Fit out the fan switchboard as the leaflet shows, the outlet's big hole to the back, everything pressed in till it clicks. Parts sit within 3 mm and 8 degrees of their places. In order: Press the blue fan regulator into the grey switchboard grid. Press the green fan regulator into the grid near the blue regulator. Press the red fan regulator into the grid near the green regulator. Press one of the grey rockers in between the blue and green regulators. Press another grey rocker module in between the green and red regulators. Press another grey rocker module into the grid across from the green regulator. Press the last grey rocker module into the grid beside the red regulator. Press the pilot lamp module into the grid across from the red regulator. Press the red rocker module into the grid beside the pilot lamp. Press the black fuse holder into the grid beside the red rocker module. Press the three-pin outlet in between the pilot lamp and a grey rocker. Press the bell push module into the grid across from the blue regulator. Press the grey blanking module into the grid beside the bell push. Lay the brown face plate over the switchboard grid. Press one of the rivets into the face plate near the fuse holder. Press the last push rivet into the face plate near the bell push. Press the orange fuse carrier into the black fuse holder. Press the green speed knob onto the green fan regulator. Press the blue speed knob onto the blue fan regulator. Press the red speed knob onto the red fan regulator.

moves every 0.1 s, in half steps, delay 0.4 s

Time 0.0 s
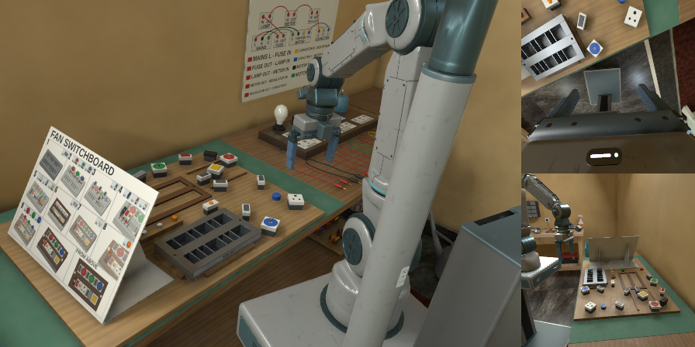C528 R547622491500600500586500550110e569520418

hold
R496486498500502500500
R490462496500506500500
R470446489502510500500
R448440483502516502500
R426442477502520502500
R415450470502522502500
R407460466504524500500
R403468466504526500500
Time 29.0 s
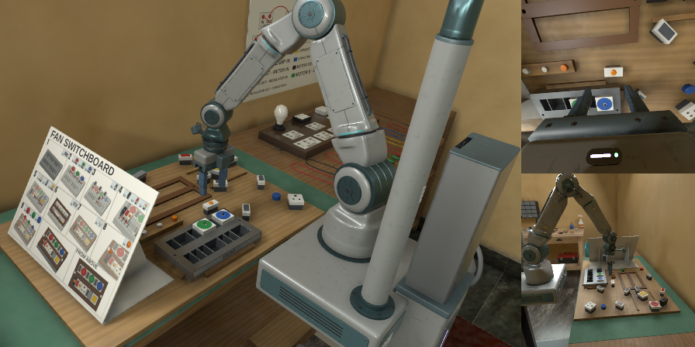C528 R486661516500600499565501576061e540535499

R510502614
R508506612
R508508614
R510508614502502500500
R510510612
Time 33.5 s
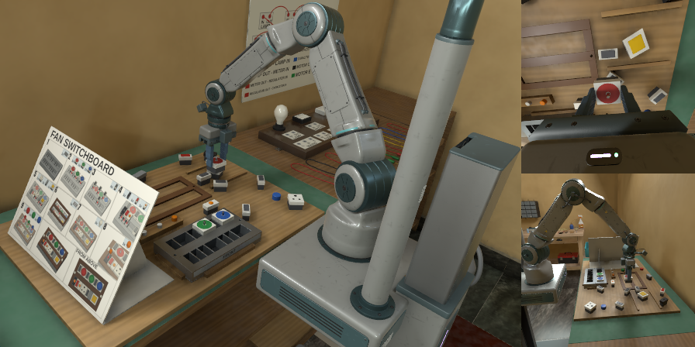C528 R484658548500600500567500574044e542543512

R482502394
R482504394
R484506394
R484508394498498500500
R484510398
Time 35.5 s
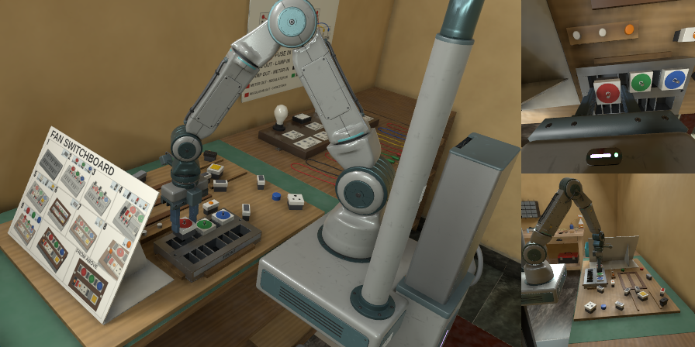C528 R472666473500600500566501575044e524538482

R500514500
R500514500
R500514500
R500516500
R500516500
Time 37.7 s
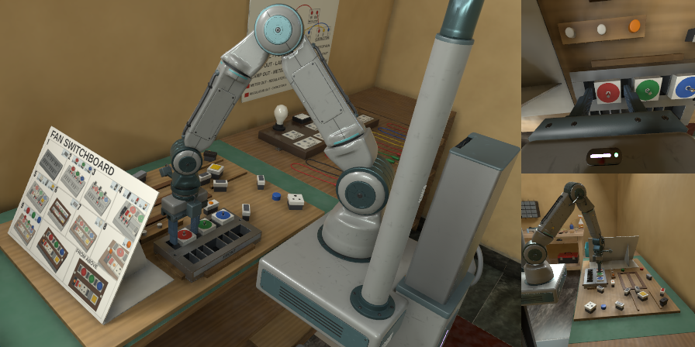C528 R472674473499600500565500576057e519542482

R557454563500470500504
R571472577500460500500
R575484581500454500500
R574492583500452500500
R575500581500450500500
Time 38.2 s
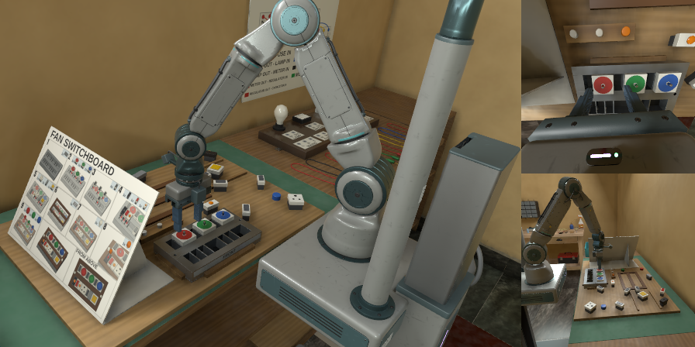C528 R476664477499600500559500580057e528535483

R575508581500450498500e553498545
R571514577500456498500
R563520569500466500500
R549526551500476500500
R531530535502484500500
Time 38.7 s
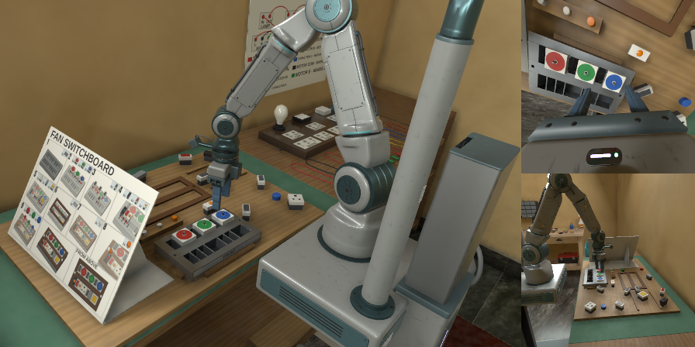C528 R495660499499600500522500598061e546530492

R518526520502492500500
R506514508
hold
hold
hold
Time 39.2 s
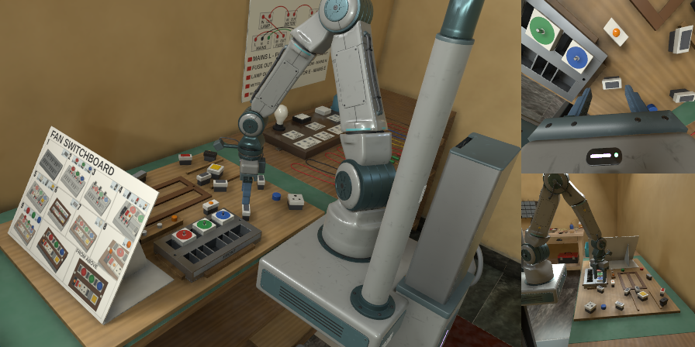C528 R510666515500600500492500600061e554532503

hold
R502518502
R502534502
R502540502
R500534500
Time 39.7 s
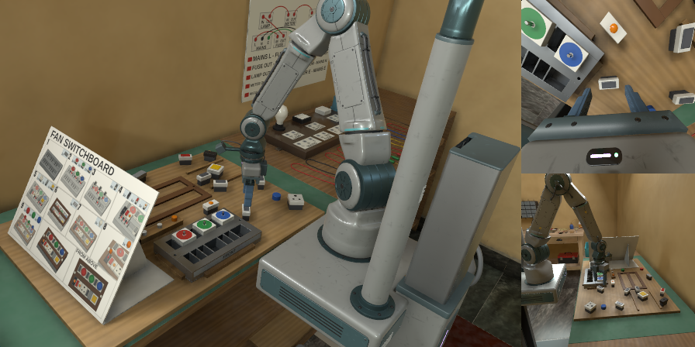C528 R511668516500600500491500600061e554533504

R500524500
R500518500
R500512500
R500506500500500500460
R500502500500500500460
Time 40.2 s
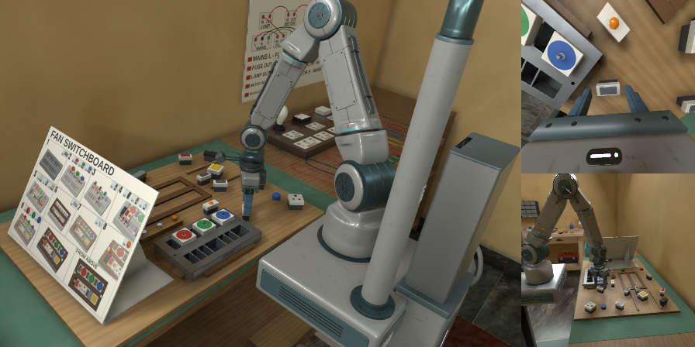C528 R511676516500600500491500600061e548537508

R500500500500500500460
R502500500500500500490
R500496500500500500490
R500476500500500500490
R498450498500498500500
R490430488500484500500
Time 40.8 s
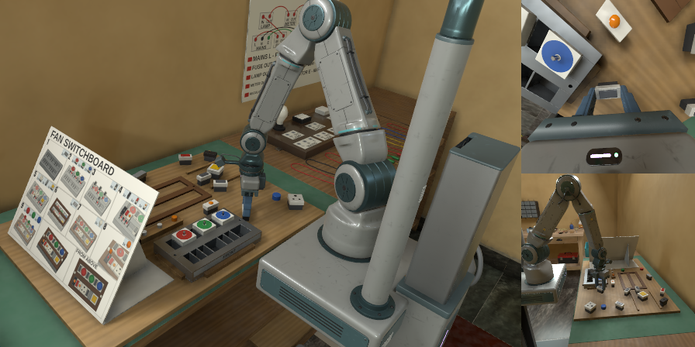C528 R511678517499600500491500600044e545539509

R476424476500466500500
R463438461500456500500
R453460451498450500500
R449480445498448500500
R447492443500448500500
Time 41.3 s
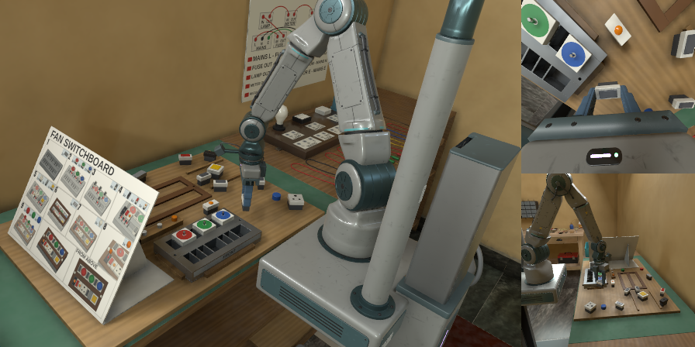C528 R510669515499600500487500599044e552534505

R447504443500450500500
R451516445500456500500
R463526459500468502500
R476530474500480502500e464524519
R490520488e480516516
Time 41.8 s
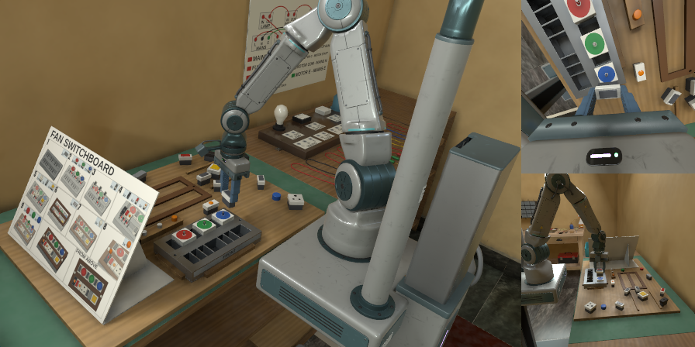C528 R498659502500600500444500583044e553531500

R496508496500498500500e492506506
Re500502500
hold
hold
R502500504
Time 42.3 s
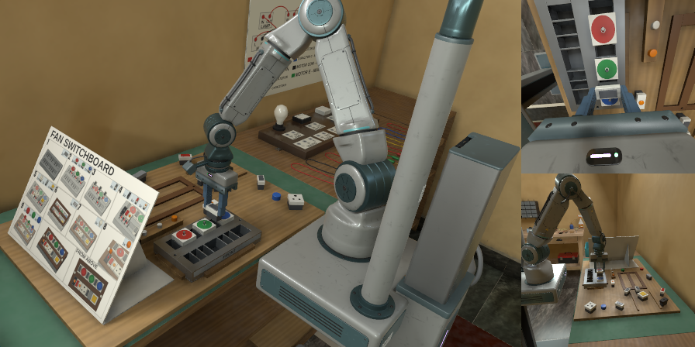C528 R489665493500600500425500566044e543536503

R500504504
R500510502
R500514500
R500516500
R500516500
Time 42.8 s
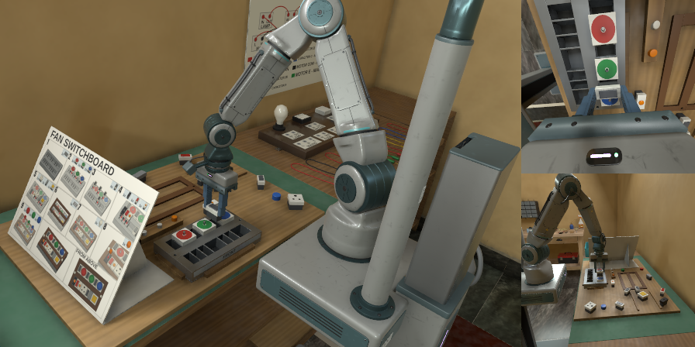C528 R489665493500600500424500566044e543537503

R500516500
R502514500
R502514500
R500514500
R500516500
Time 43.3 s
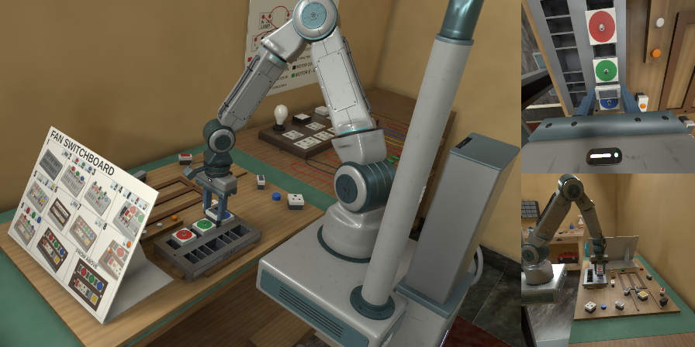C528 R489669493500600500424500566044e540539504

R500516500
R500518500
R500518500
R500520500
R500522500
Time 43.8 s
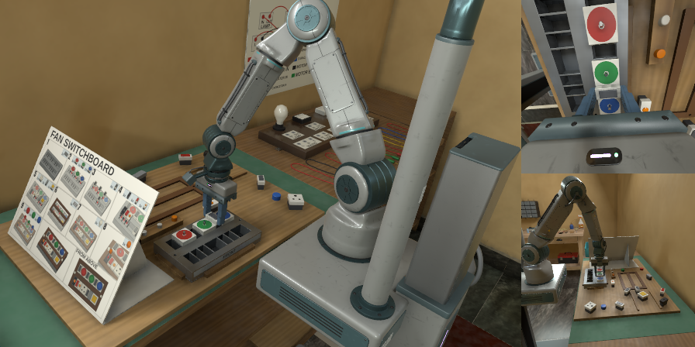C528 R489672493500600500424499566044e537540505

R500516500
hold
R500506500
R502498500
R502496500
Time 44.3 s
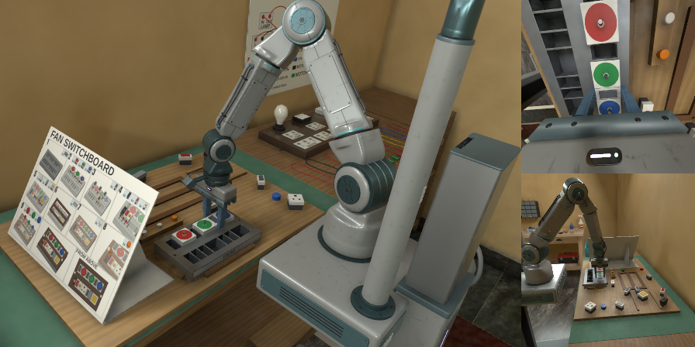C528 R489675493499600501424499566044e534542505

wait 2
R500496500
R500496500498500500513
hold
R500496500500500500500
hold
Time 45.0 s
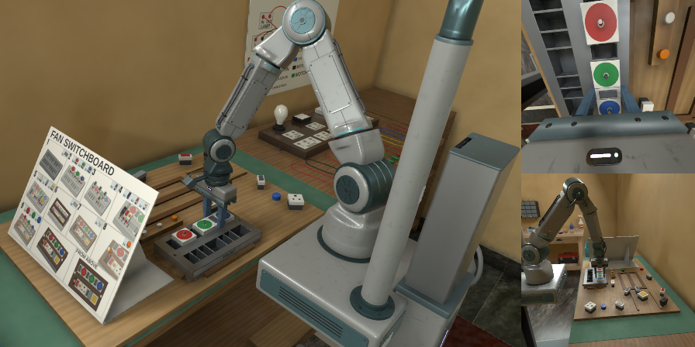C528 R489675493499600500425499566044e535542505

R500486502
R500462504500498500500
R500448524500488500500
R501448558500476500500
R498458588500466500504
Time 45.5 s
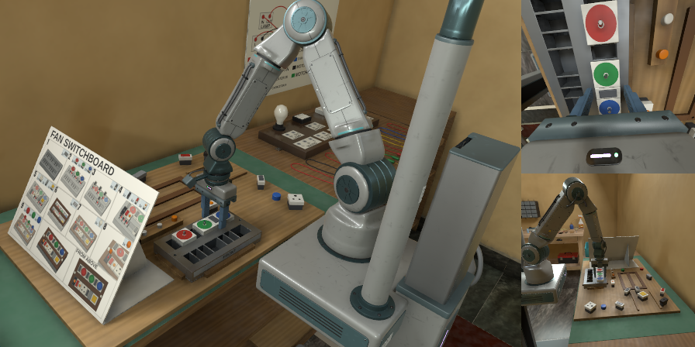C528 R489674493500600500424500566057e535542506

R500472604500458500500
R498486608500452500500
R498494610500448500500
R500502612500448500500
R500508610500450502500
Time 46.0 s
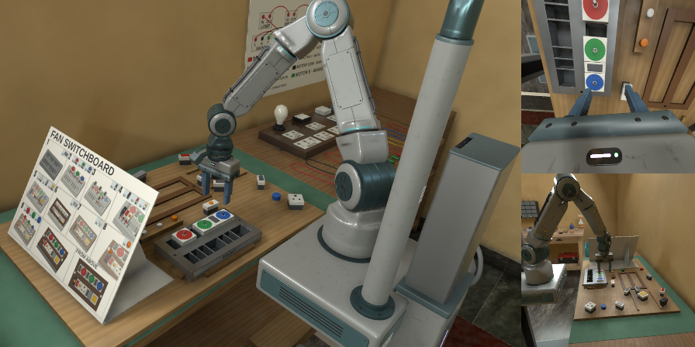C528 R489662507500600500413500549061e548538509

R498514604500456502500
R498520590502464500500
R499526570502474500500
R499532546502484500500
R500526526
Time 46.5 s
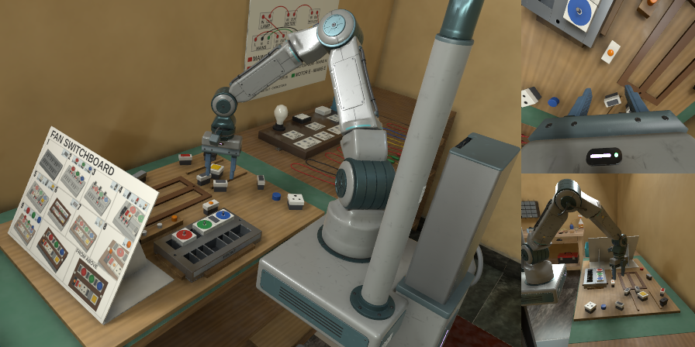C528 R489661537500600499400500505061e558549526

R500512510
R500502502500498502500
hold
R500500500500500500500
R500508500
